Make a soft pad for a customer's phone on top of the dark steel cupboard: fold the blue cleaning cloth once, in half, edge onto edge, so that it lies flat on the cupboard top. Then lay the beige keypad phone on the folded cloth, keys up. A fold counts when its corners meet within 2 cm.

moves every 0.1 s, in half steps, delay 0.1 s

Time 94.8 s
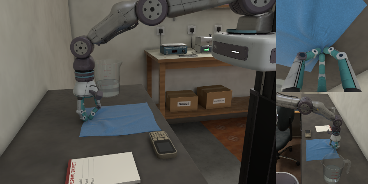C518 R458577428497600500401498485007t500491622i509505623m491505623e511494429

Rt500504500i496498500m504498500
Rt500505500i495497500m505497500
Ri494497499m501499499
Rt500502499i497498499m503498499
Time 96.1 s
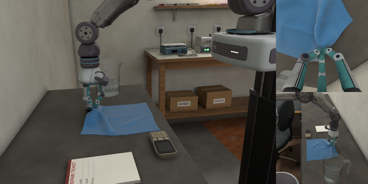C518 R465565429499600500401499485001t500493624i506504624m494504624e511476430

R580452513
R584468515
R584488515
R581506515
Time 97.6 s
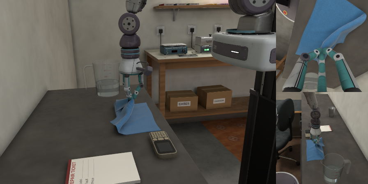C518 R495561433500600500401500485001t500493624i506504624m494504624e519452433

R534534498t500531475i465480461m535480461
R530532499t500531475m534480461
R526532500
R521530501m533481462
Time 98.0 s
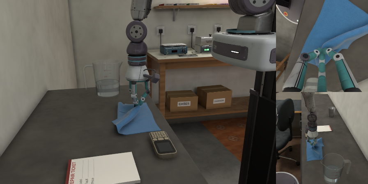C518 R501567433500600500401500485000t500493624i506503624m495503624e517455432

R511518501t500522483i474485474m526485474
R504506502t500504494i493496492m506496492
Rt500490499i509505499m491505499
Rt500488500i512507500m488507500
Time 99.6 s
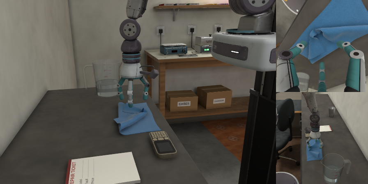C518 R495565437500600500410500456079t500454623i540523623m460523623e517455435

R476504514500468500500
R476504514501466502500
R476504514501466502500
R476502514500466500500
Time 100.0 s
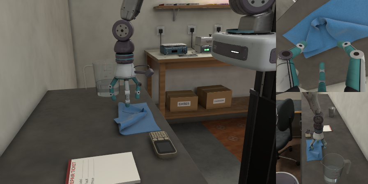C518 R490566439500600500423500436080t500453623i540523623m460523623e516458437

R476502514500468500500
R477504513500468500500
R477504513501468502500
R476502514501468502500
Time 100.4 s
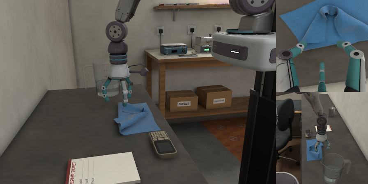C518 R484567442501600500440500420080t500453623i540523623m460523623e515461439

R476502514500466500500
R477502513500468500500
R486502508500480500500
hold
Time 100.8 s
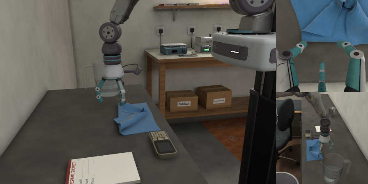C518 R479568445501600500461500408080t500453623i540523623m459523623e514465440

hold
hold
R517498496t500512500i490494500m510494500
R532500492
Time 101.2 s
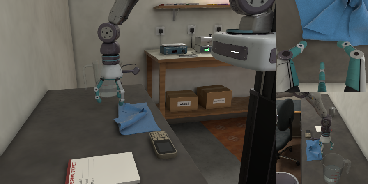C518 R478568445500600500464500407079t500454623i540523623m460523623e514466440

R540498489t500512500i490494500m510494500
R540498489t500512500i490494500m510494500
R540498489t500503499i496498499m504498499
R540500489t500514496i483490494m517490494
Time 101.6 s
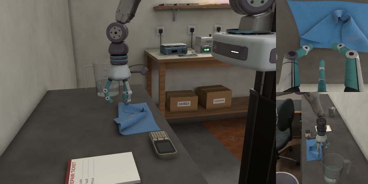C518 R486568442500600500464500407049t500470624i528516624m472516623e515461439

R540500489t500504500i495497500m504497500
R540500489t500501501i499500501
R540498489t500509497i489494496m511494496
R539498492500498500500t500499501i502501501m499501501
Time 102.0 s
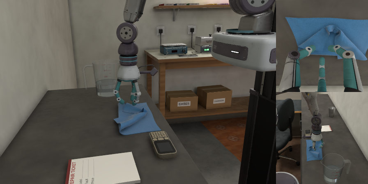C518 R494568440500600500464500407036t500475623i521512623m479512623e516458438

R539500492
R540500489t500494502
R540500489
R535500490
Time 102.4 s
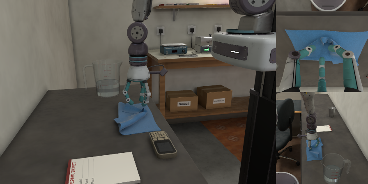C518 R502568437500600500465500406036t500475623i522512623m479512623e517455436

R523498494
hold
hold
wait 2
R501500502
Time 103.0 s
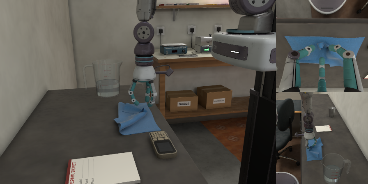C518 R506568436500600500465500407038t500474623i522513623m478513623e518454435

hold
R498500501
hold
R501500502
hold
R501504502
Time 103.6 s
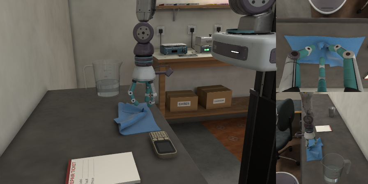C518 R506568436500600500465500407038t500474623i522513623m478513623e518454435

R500520500
R502538499
R503538500
R501528502
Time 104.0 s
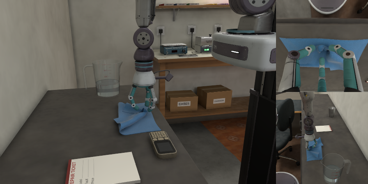C518 R506573436500600500465500407038t500474623i522513623m478513623e516458435

hold
R501504502
hold
Rt500505500i495497500m504497500
hold
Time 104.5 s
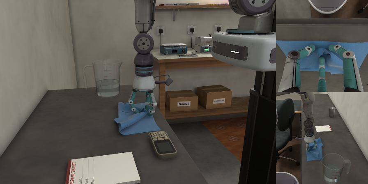C518 R506576436500600500465500407038t500474623i522513623m478513623e514462435

Rt500505500i495497500m505497500
Rt500505500i495497500m505497500
Rt500505500i495497500m505497500
Rt500505500i495497500m505497500
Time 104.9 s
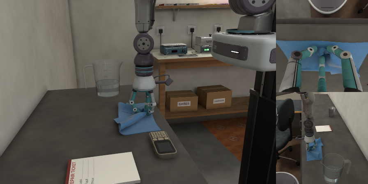C518 R506576436500600500465500407026t500480623i517510623m483510623e515462435

Rt500505500i495497500m505497500
Rt500505500i495497500m505497500
Rt500505500i495497500m505497500
Rt500505500i495497500m505497500
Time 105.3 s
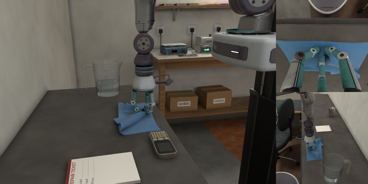C518 R506576436500600500465500407013t500486623i511507624m489507624e515462435

Rt500505500i494497500m505497500
Rt500505499i494497499m505497499
Rt500506500i494496499m506496499
Ri492495501m507496499
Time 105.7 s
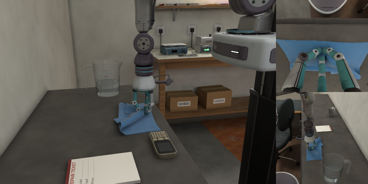C518 R506576436500600500465500407004t500491624i507504625m492505625e515462435

Rt500507499i496498498m505497499
Rt500508496i489494493m511494494
Rt500513493i483490488m517490489
Rt500517490i477487485m521488485
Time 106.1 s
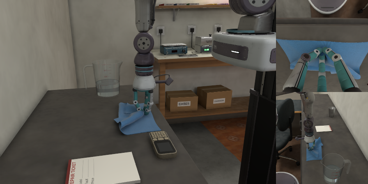C518 R506575436500600500465500407002t500493625i507504626m493504626e515461435

R502490503i478487486
R505472506t500516491m521488486
R510472513
R517488518
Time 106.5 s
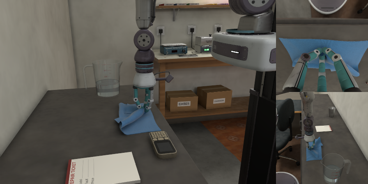C518 R507572437500600500465500406001t500493625i506504627m493504626e516458436

R515502516
R509504508
hold
R501500502
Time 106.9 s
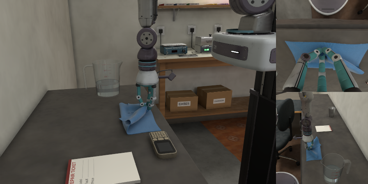C518 R509572439500600500465500406001t500493625i506504627m493504626e516458438

hold
R497500500
R493500495
R492500493
hold
